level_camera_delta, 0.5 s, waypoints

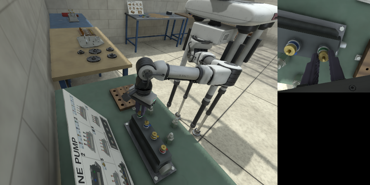R 42 451 408, 0 100 0, -80 0 60, 19. Base. Camera 596, 5 64 77, 100 -8 0

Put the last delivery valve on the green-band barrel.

R500500500500500500511
